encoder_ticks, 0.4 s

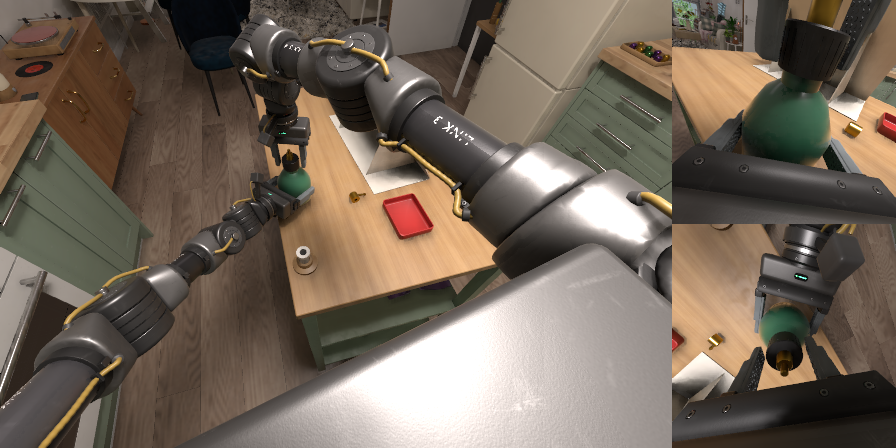R joints 92 -3 -114 29 -79 22 153, 678 -152 139, 0 0 -100, 50 87 0, 57. L joints 51 -4 -80 41 1 12 -128, 683 -159 46, 53 -82 -22, -84 -54 0, 92. Torso joints 826. Base. Head -24 55. Camera 116 -29 652, 53 -24 -82, -41 -91 0
3089,2019,749,2378,1148,2295,3793,57,2627,2006,1139,2516,2063,2187,587,92,826,0,0,2048,1773,2671

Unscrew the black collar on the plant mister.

3089,2015,743,2370,1149,2302,3790,33,2627,2006,1139,2515,2063,2186,587,82,826,0,0,2048,1773,2671
